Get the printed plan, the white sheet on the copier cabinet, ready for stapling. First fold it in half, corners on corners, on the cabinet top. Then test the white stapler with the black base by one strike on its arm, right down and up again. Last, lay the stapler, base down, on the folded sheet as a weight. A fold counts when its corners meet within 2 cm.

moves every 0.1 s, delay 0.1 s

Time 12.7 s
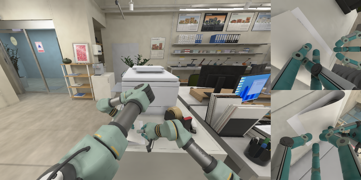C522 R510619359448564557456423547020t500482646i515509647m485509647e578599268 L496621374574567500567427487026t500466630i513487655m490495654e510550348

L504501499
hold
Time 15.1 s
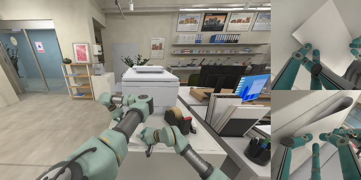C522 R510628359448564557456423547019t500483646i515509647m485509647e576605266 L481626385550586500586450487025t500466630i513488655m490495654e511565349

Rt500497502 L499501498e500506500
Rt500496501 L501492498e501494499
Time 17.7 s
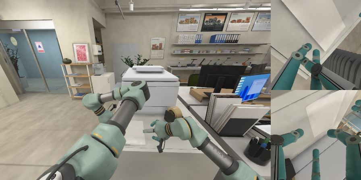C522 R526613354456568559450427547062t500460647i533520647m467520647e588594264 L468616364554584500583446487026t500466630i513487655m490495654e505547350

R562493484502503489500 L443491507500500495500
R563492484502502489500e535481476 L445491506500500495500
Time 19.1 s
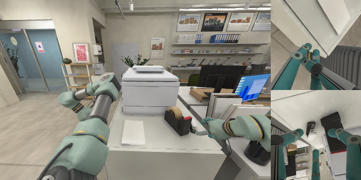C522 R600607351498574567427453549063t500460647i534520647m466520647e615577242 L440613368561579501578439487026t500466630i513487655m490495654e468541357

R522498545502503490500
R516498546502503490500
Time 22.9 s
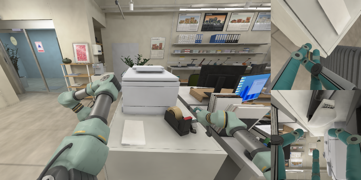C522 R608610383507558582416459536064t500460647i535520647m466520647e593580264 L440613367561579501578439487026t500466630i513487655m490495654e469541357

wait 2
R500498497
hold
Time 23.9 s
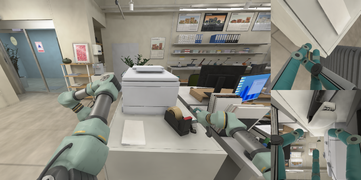C522 R608612383507558581416459536064t500460647i535520647m466520647e592581265 L440613368561579501578439487026t500466630i513487655m490495654e469541357

R498520497
R499518497t500505500i496498500m504498500
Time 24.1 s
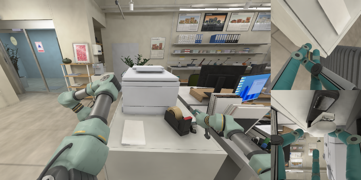C522 R607616383507558581416458536064t500460647i535520647m466520647e591583265 L440613368561579501578439487026t500466630i513487655m490495654e469541357

R498512497t500513500i489494500m511494500
R497505498i489494500
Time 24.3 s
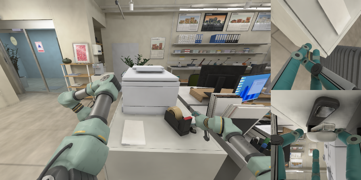C522 R607619383507558582417459536063t500461647i534519647m466520647e590585265 L440613367561579501578439487026t500466630i513487655m490495654e469541357

Rt500513500i489494500m511494500
Rt500512500i488493500m511494500
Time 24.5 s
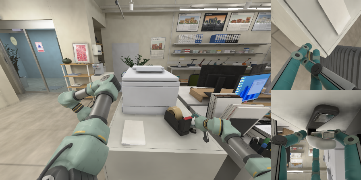C522 R607621383507557582416458536046t500470647i527516647m473516647e590586265 L440613367561579501578439487026t500466630i513487655m490495654e469541357

Rt500505498i494497498m505497498
Rt500508496i490494495m510494495
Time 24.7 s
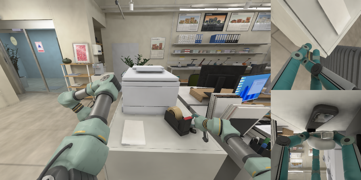C522 R607621384507558582416459536033t500476647i522512647m478513647e589586266 L440613367561579501578439487026t500466630i513487655m490495654e469541357

Rt500509495i488493493m511494494
Ri489494495m509495496
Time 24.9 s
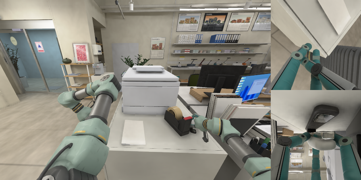C522 R607621384507558581417459536028t500478646i519511646m482511646e589586265 L440613367561579501578439487026t500466630i513487655m490495654e469541357

Rt500509497
hold
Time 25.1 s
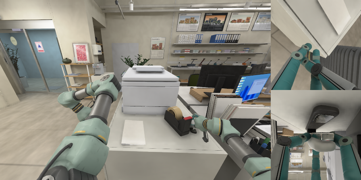C522 R607621384507558582417458536026t500479646i518510646m483510645e589586265 L440613367561579501578439487026t500466630i513487655m490495654e468541357

hold
Ri490494495m509494496
hold
R499497496
hold
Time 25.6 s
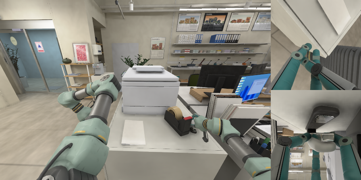C522 R607621384507557582416459536025t500479646i518510646m483510645e589586265 L440613367561579501578439487026t500466630i513487655m490495654e468541357

hold
R498497496
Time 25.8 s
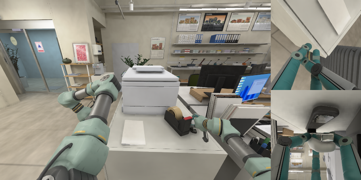C522 R607621383507557582416459536025t500479646i518510646m483510645e590586265 L440613367561579501578439487026t500466630i513487655m490495654e468541357

hold
hold
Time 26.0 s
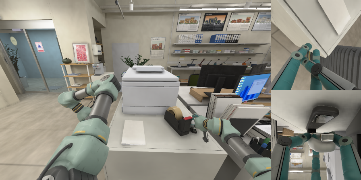C522 R607621383507557582416459536025t500479646i518510646m483510645e590586265 L440613367561579501578439487026t500466630i513487655m490495654e468541357

R499488495
R501478492
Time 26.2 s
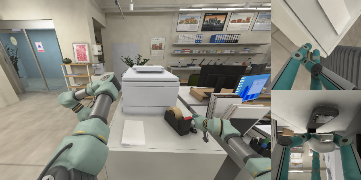C522 R607621383507557582416459536025t500479646i518510646m483510645e590586265 L440613367561579501578439487026t500466630i513487655m490495654e468541357

R503473481500499500500
R505476470500497500500t500510496i490493495m508494496
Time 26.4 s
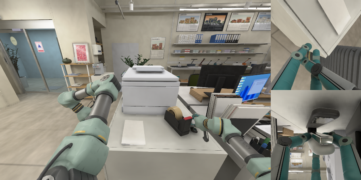C522 R607618383507557582417458536024t500479646i518510645m483510645e591585264 L440613367561579501578439487026t500466630i513487655m490495654e468541357

R506483461500496500500t500511495i489493495m509493495
R506487462500496500500t500513494i488492494m511492494
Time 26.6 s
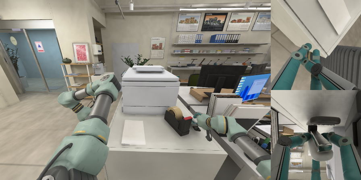C522 R608614379506558581416459535024t500479646i517510645m484510645e598584260 L441613367562579501578439487026t500466630i513487655m490495654e469541357

R504492473500497500500i487491494
R500495486
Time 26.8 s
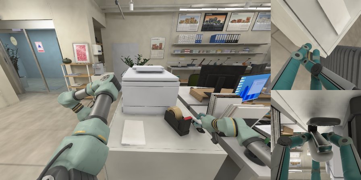C522 R609612372504558582415459534023t500479646i517509645m484509645e604585254 L440613367561579501578439487026t500466630i513487655m490495654e468541357

Rm512492494
hold
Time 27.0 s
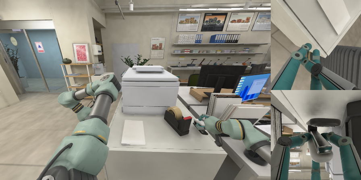C522 R609611370503558582415459532023t500480646i517509645m484509645e607585251 L440613368561579501578439487026t500466630i513487655m490495654e468541357

R500498498
R500498495
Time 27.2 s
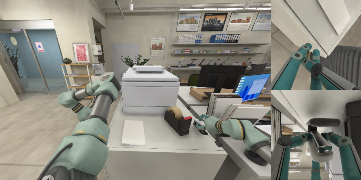C522 R609611369503558582415459532023t500480646i517509645m484509645e607585251 L440613368562579501578439487026t500466630i513487655m490495654e468541357

R498495482501498500500
R494492468501497500500m511491493
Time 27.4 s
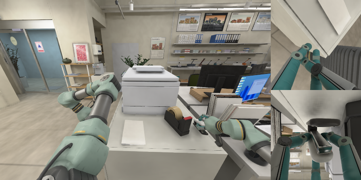C522 R609611369503558582415459532023t500480646i517509645m484509645e607585250 L440613368562579501578439487026t500466630i513487655m490495654e468541357

R491489452502495500500e531502459
R487488444501494500500e531502454
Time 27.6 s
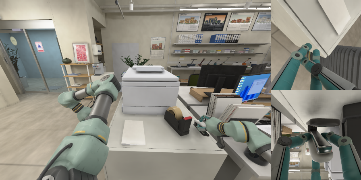C522 R608611365502557582414459531023t500480646i517509645m484509645e610586246 L440613367561579501578439487026t500466630i513487655m490495654e468541357

R479488442501493500500e528502454
R470489445501492500500e521504460
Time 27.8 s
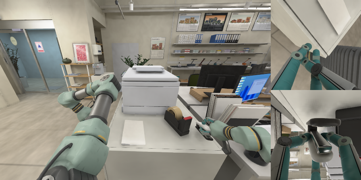C522 R606609356499556583413458528023t500480646i517509645m484509645e616586238 L440613367562579501578439487026t500466630i513487655m490495654e468541357

R458491454501490500500e514505470
R450493464501489500500e507506482
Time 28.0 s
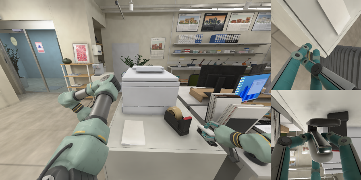C522 R602607347496556583412458524023t500480646i517509645m484509645e620587231 L440613368561579501578439487026t500466630i513487655m490495654e468541357

R443495474501488501500e501505495
R440496481501488501500e497505504
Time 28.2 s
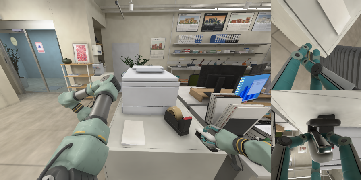C522 R594606340491556583411458518023t500480646i517509645m484509645e622588227 L440613368562579501578439487026t500466630i513487655m490495654e468541357

R438497487501487501500e493505512
R437497494501487500500e489505520
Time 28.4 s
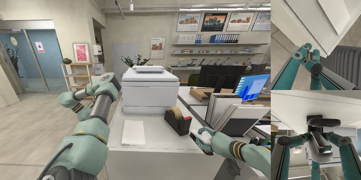C522 R584606337485555582410458512023t500480646i517509645m484509645e622589226 L440613368562579501578439487026t500466630i513487655m490495654e468541357

R438497502501488500500e485504527
R438497509501488500500e480504534
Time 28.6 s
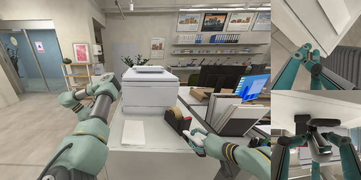C522 R573606335479555581410458505023t500480646i517509645m484509645e621590229 L440613368562579501578439487026t500466630i513487655m490495654e468541357

R440498516501489501500e477502537
R441498519502489501500e473503539
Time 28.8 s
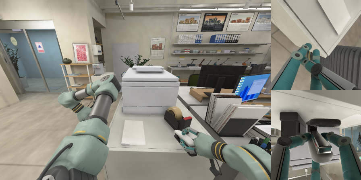C522 R562605337473554580409458498023t500480646i517509645m484509645e618590234 L440613368561579501578439487026t500466630i513487655m490495654e468541357

R441498521502489501500t500513494i488492494m510490494e471501539
R442497521502489501500e468501539
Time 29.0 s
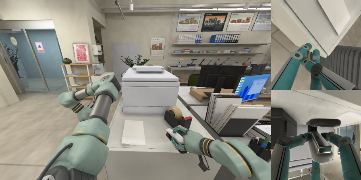C522 R551605340468554578410457492023t500480646i517509645m484509645e613590241 L440613368561579501578439487026t500466630i513487655m490495654e468541357

R441498521501489500500e466500538
R442498521501490500500e464499537
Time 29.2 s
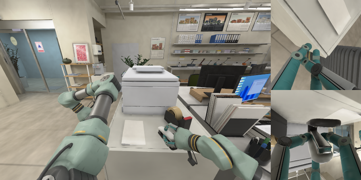C522 R541605344462553576411457486023t500479646i517508645m483509645e608591247 L440613368561579501578439487026t500466630i513487655m490495654e469541357

R443499522501490500500e461499536
R446500523502490501500e461499533
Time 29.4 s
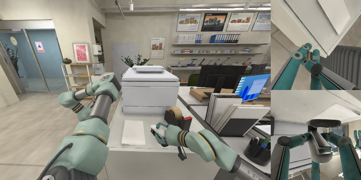C522 R531605348458553574412457480023t500479646i516508645m483509645e602590254 L440613368561579501578439487026t500466630i513487655m490495654e469541357

R452502524501491501500
R458504523501492501500
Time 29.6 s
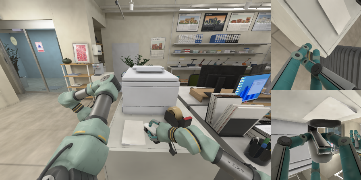C522 R521606352453552571413457474023t500479646i516508645m483509645e596590260 L441613368561579501578439487026t500466630i513487655m490495654e469541357

R463505523500493500500
R466506523501494500500
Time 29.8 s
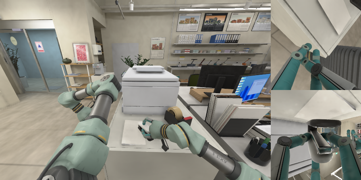C522 R514606357449552569415457470023t500479646i516508645m483509645e590590264 L441613368561579501578439487026t500466630i513487655m490495654e469541357

R469507523501495500500
R473506520501495500500
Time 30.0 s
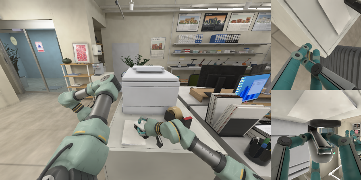C522 R507608361446552567416457466023t500479646i516508645m483508645e583590268 L441613367561579501578439487026t500466630i513487655m490495654e469541357

R482503513
hold
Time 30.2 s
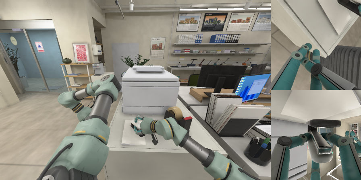C522 R502610365444551565417457464023t500479646i516508645m483508645e577590271 L441613367561579501578439487026t500466630i513487655m490495654e469541357

hold
Ri490492494m511490493
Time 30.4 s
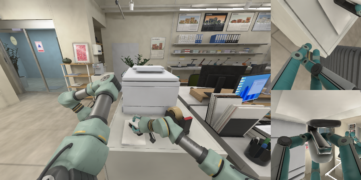C522 R500610367443551565418457462023t500479646i516508645m483508645e575590272 L441613367562579501578439487026t500466630i513487655m490495654e469541357

hold
hold
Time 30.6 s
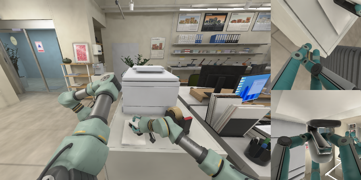C522 R500610367443551565418457462023t500479646i516508645m483508645e575590272 L441613367561579501578439487026t500466630i513487655m490495654e469541357

hold
R500499499
R501499500
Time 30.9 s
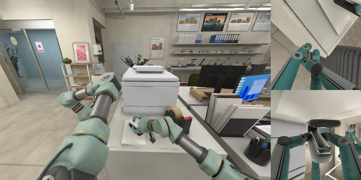C522 R500610367444551565418457462023t500479646i517508645m483508645e575590272 L441613367561579501578439487026t500466630i513487655m490495654e469541357

hold
hold
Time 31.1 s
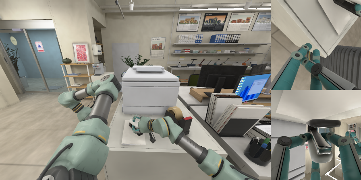C522 R500610367444551565418457462023t500479646i517508645m483508645e575590272 L441613367562579501578439487026t500466630i513487655m490495654e469541357

hold
R498505498
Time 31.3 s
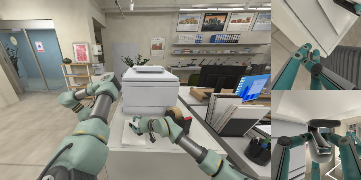C522 R500610367444551565418457462023t500479646i517508645m483508645e575590272 L441613367561579501578439487026t500466630i513487655m490495654e469541357

R497511498
R497515498
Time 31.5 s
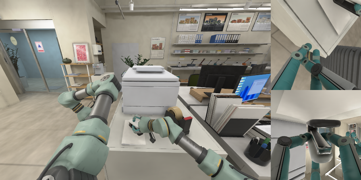C522 R500611367444551565418457462023t500479646i517508645m483508645e574590272 L441613367561579501578439487026t500466630i513487655m490495654e469541357

R498513499
R499511498
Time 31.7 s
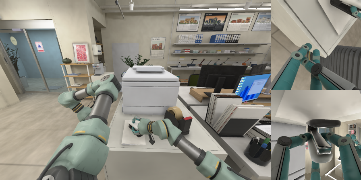C522 R500614368444551565418457463023t500479646i517508645m483508645e574592272 L441613367561579501578439487026t500466630i513487655m490495654e469541357

R499509498500500500500t500511495i492494496m508492495
R500507496t500504499i497498499m503497499
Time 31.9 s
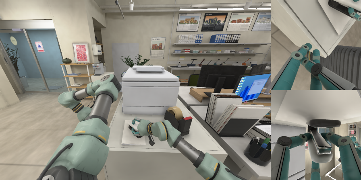C522 R500616368444551565418457462023t500479646i517508645m483508645e573594272 L441613367561579501578439487026t500466630i513487655m490495654e469541357

R501506496t500499500i501500500m499500500
R502505495
